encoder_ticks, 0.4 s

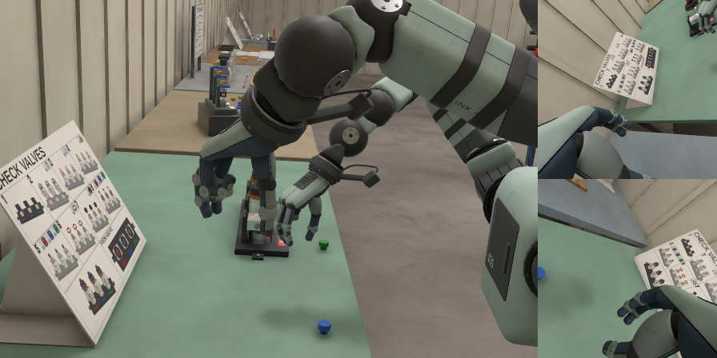R joints 147 35 52 123 41 -7 -35, 456 -94 119, 1 -1 -100, 83 56 0, 31, tips 12 17 105, 20 61 106, 6 61 105, -8 34 55. L joints 162 36 29 65 60 -61 -90, 504 348 315, -1 0 -100, -82 57 1, 66, tips 13 0 105, 20 -79 106, 5 -78 106, -8 -34 55. Torso joints 623. Base. Camera 412 970 547, 9 -95 -29, -99 -11 5
3717,2450,2637,3449,2512,1973,1653,31,12,17,105,20,61,106,6,61,105,-8,34,55,3887,2456,2373,2788,2726,1352,1021,66,13,0,105,20,-79,106,5,-78,106,-8,-34,55,623,0,0,2048

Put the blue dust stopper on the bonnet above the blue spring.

3653,2248,2717,3493,2508,2102,1871,31,12,18,105,20,61,106,6,61,105,-8,34,55,3887,2455,2373,2787,2726,1351,1021,66,13,0,105,20,-79,106,5,-78,106,-8,-34,55,622,0,0,2048
